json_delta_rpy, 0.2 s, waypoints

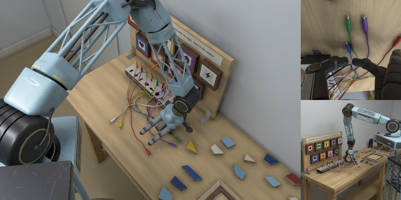R 379 -430 37, 19 22 -96, -54 84 8, 9, tips 0 -19 156, 30 120 161, 0 14 157, -30 122 159. Base. Camera -302 -284 1156, 60 -6 -80, -10 -99 0

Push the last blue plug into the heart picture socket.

{"arm": {"position": {"x": 2.7, "y": 2.8, "z": -21.3}, "rotation": {"roll": -0.1, "pitch": 2.3, "yaw": -0.3}, "grip": 0.03, "thumb": {"thumb_x": 0.0, "thumb_y": 1.8, "thumb_z": 0.8}, "index": {"index_x": 0.0, "index_y": 3.0, "index_z": -2.9}, "middle": {"middle_x": 0.0, "middle_y": -0.6, "middle_z": 0.4}, "ring": {"ring_x": 0.0, "ring_y": 0.8, "ring_z": -0.8}}, "base": {"forward": -0.1, "left": 0.0, "turn_left": 0.0}}
